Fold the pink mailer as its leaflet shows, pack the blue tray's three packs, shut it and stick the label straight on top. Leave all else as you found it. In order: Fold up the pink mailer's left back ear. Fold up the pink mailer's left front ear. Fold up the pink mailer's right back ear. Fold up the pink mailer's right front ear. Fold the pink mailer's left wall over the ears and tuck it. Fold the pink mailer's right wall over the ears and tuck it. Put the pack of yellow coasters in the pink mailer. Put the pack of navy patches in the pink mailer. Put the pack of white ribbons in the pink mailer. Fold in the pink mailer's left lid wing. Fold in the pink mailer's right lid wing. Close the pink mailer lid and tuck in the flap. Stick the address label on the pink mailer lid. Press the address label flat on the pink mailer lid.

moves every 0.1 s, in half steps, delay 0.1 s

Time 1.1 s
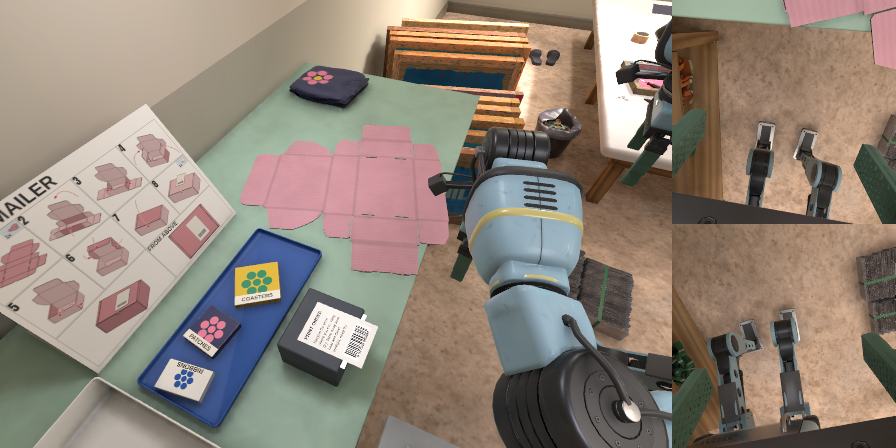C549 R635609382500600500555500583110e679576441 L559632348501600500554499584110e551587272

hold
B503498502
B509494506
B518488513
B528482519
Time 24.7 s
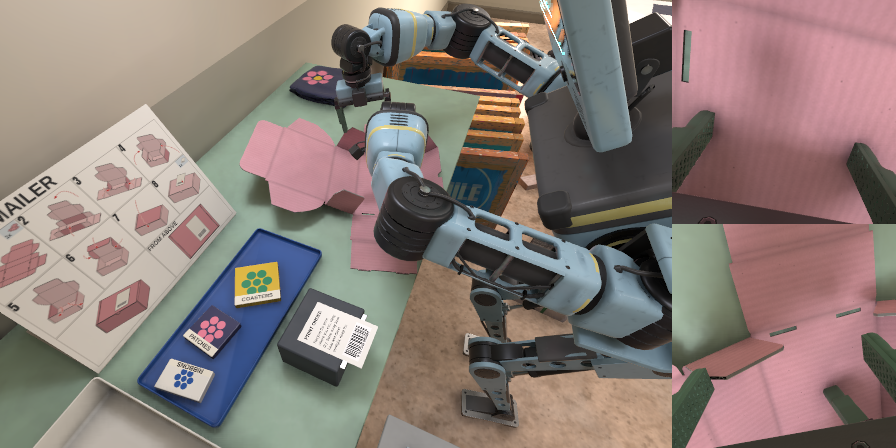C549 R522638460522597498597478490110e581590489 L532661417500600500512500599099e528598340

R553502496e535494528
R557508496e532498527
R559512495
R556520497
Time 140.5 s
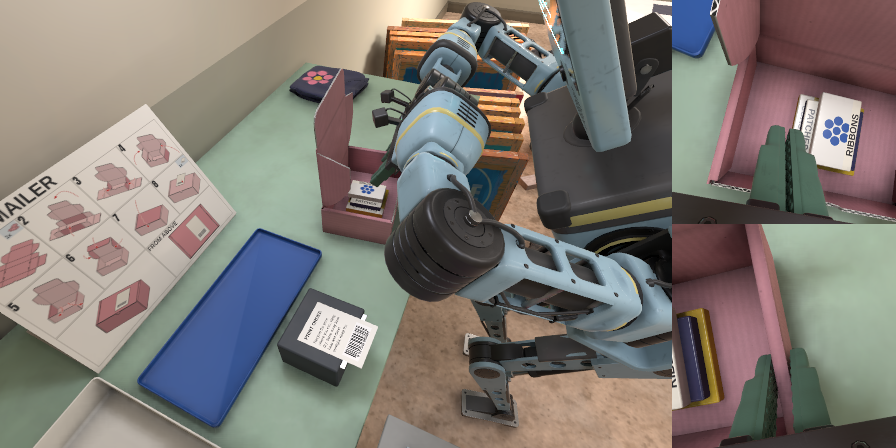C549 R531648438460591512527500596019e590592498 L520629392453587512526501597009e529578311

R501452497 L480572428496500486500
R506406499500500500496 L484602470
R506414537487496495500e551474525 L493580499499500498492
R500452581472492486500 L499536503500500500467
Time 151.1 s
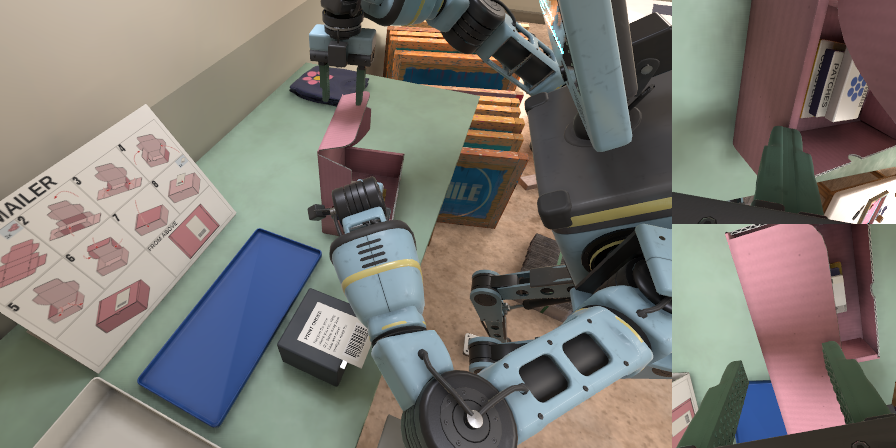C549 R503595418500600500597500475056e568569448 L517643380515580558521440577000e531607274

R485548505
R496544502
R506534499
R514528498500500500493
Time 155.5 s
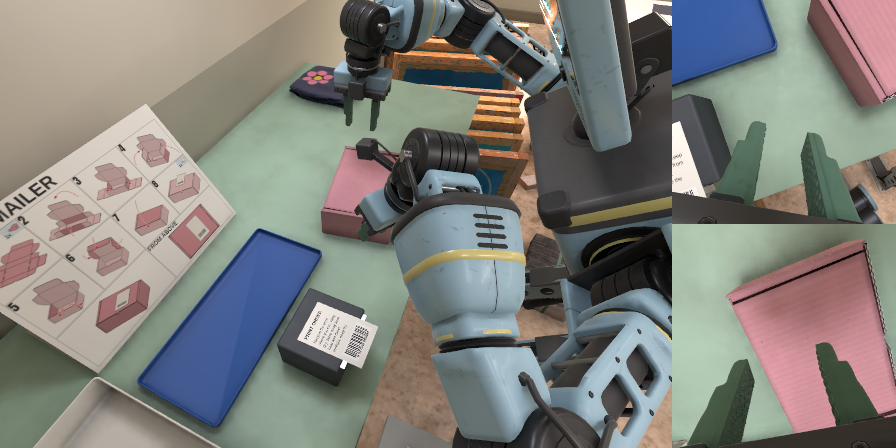C549 R514618430500600500592500461047e574578475 L515619351472592528583508555028e541591263

hold
R502500499
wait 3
B499498501
B498493506
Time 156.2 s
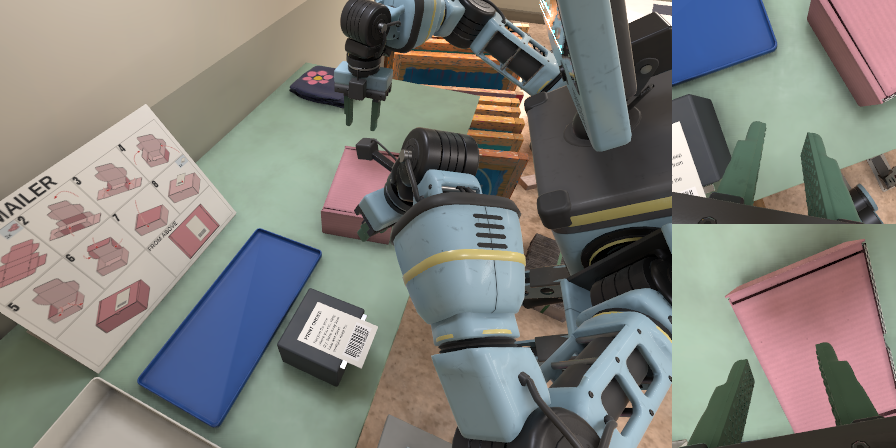C549 R514618430500600500592500461047e575578475 L515619351472592528583508555028e541591263

B496485512
B494478517
B492473521
B491469523
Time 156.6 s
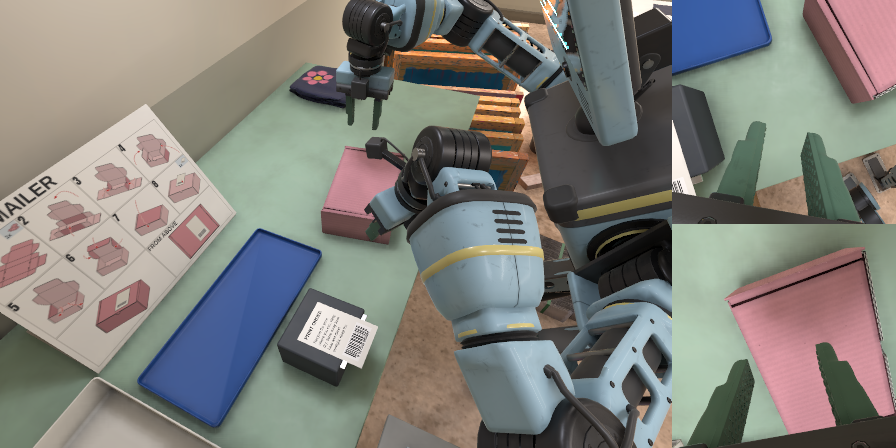C549 R515618431500600500593500464047e574578477 L518619351472592527581508558028e547591265

B491468525
B492469524
B492472522
B493476518
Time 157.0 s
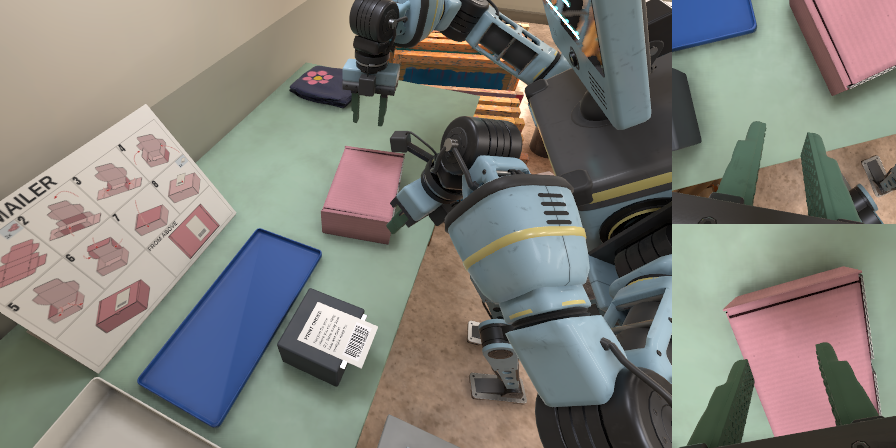C549 R518618434500600500596500471047e574578484 L527619355470592525577508563028e562591270

B495483514
B498491508
R497500497
hold
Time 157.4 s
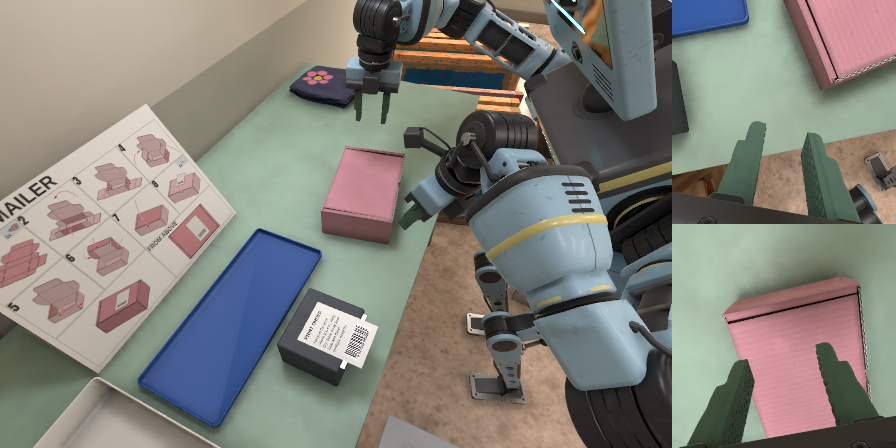C549 R519618436500600500597500476047e573578488 L532619357469592523574508567028e570591274

hold
hold
hold
hold
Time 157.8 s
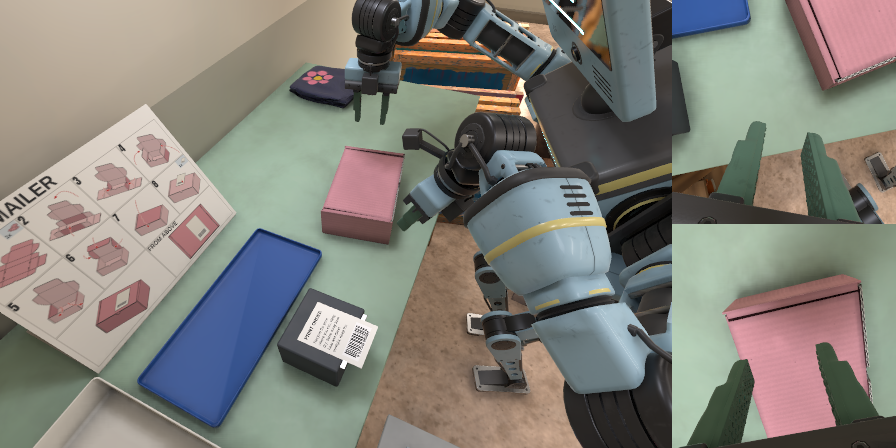C549 R519618435500600500597500475047e573578488 L532619357469592523574508567028e570591273

hold
L491508451489520520500
L483516404478538539500
L482520383474544545500
L483520385474546545500
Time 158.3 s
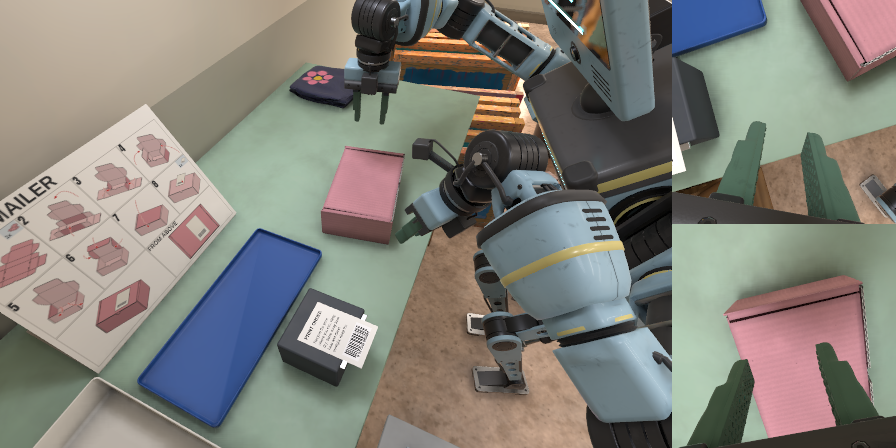C549 R519618435500600500597500475047e573578488 L530621347459589521580524554028e578596266

L483518389473548547500
L483518391473546547500
L485516395474544545500
L485516399475542542500e632534475
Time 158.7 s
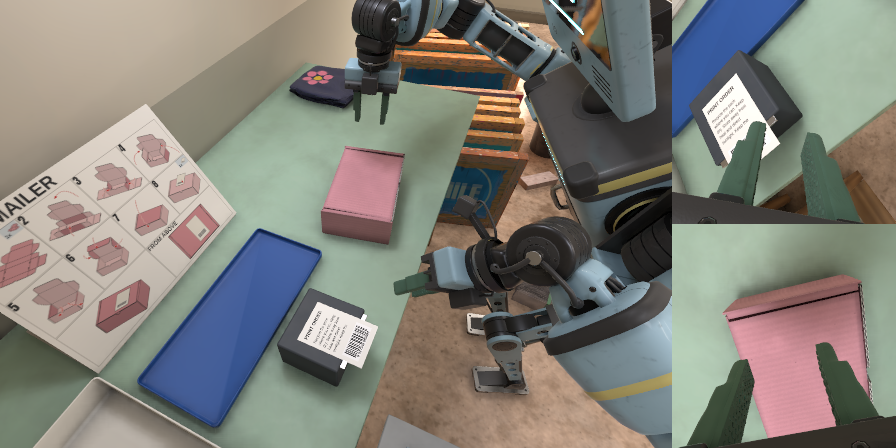C549 R519618435500600500597500475047e573578488 L526625322438575524578560518028e605607251

L487514409478538539500e611528489
L488510420481536535500e586522496
L490510430481532531500e564516501
L495508454488520521500
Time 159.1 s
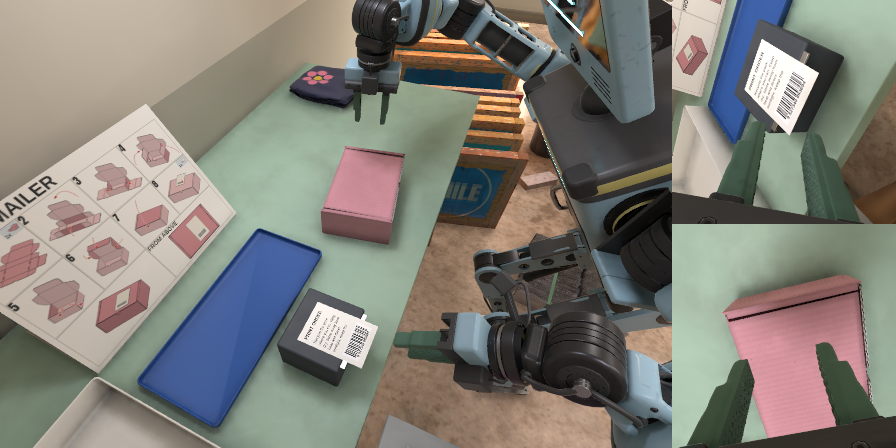C549 R519618435500600500597500475047e573578488 L524627304427561531561578489028e630613248

hold
hold
hold
L486530533502500505500
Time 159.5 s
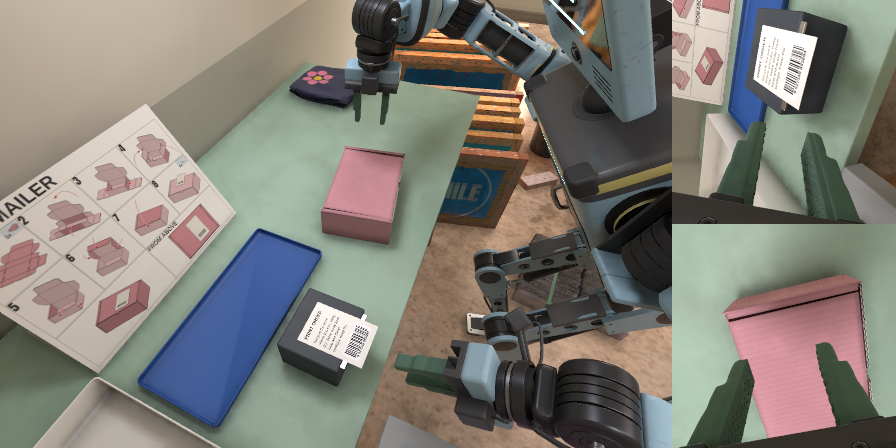C549 R519618435500600500597500475047e573578488 L523629296424554536549584477028e635614249

L471558562505498511500
L454560572505498511500
L442548561503500507497
L456528538502500504497
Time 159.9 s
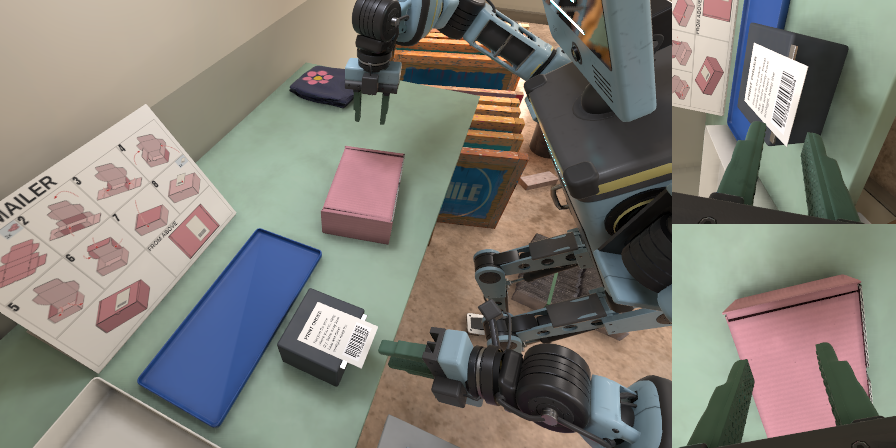C549 R519618435500600500597500475047e573578488 L517638307421549537544587479028e628613248

L478512514501500502495
L492502501
L498500501500500500478
hold
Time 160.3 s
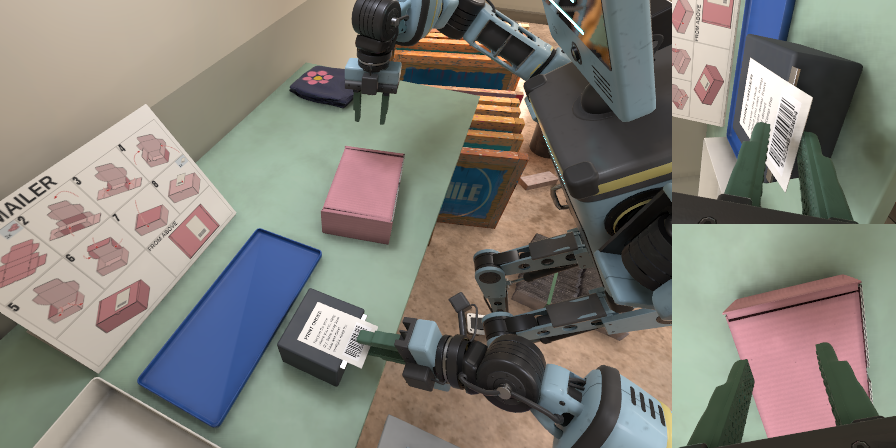C549 R519618435500600500597500475047e573578488 L511642312420547537543588480022e619612249

hold
L496506502
hold
L498512501
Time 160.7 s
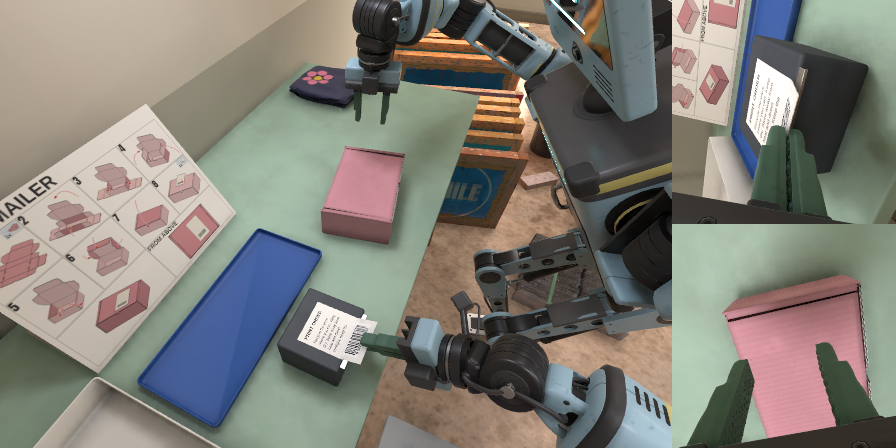C549 R519618435500600500597500475047e573578488 L511640311419545537541589481001e619612249

L498510501
L500502500
L502488499
L509464496
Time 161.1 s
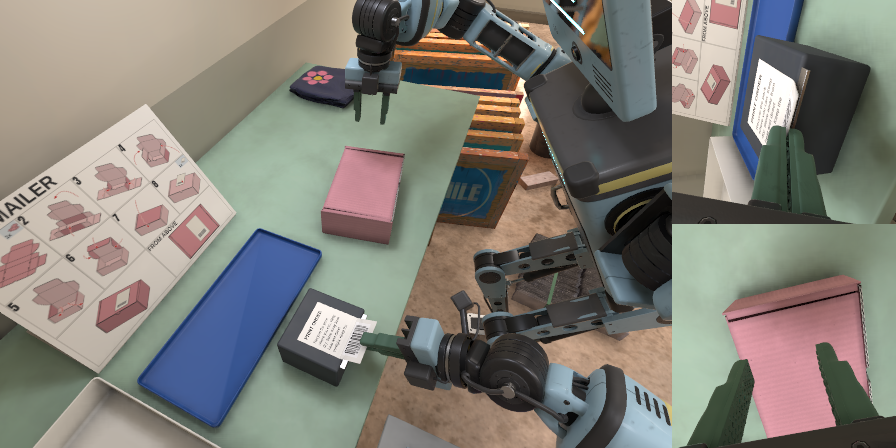C549 R519618435500600500597500475047e573578488 L511640312419546537542589481000e619612249

L521438493
L540416491e531506497
L549408497500498500500e531508497
L524430544500494500500e476494500
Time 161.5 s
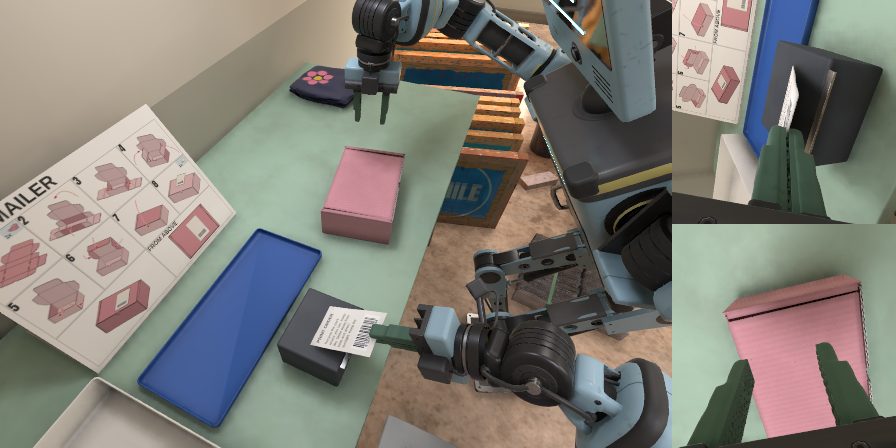C549 R519618435500600500597500475047e573578488 L514630310420547537543588480000e623612248

L488462595500492500500
L466486623500490500500
L460494626500490500500
Re501500502 L462494625501490502500e351458559
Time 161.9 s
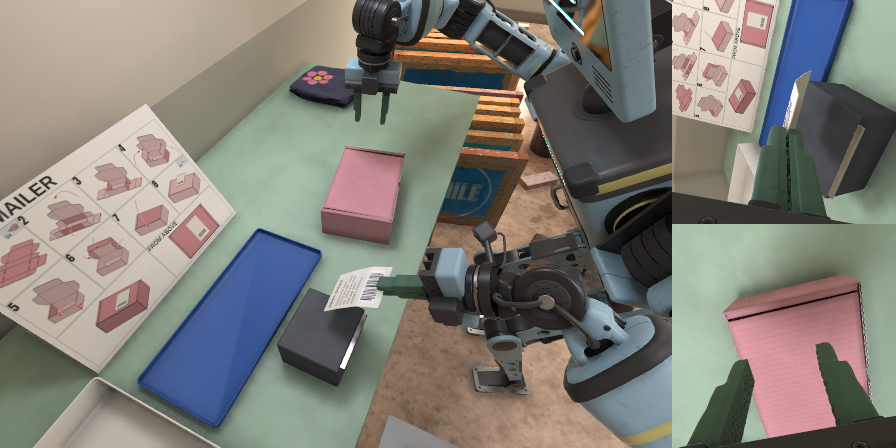C549 R519618435500600500597500475047e573578488 L515618327418547533544588482000e608608250

L462494625501490502500e357454576
L462492625500490500500
L467496625502490499500
L481498627500492500500
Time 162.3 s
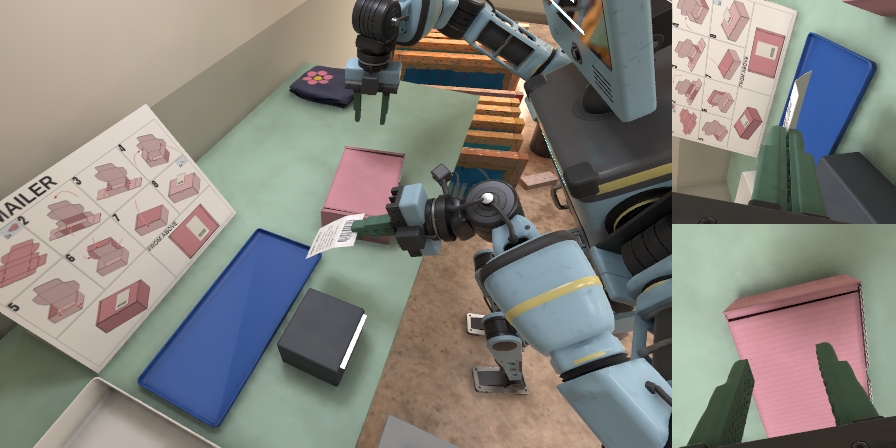C549 R519618435500600500597500475047e573578488 L508616350416547527544588485000e576600266

L497500629500494500500e407474624
L519504628500496500500e425474624
L538508623e440480624
L556512618501498502500e452486625
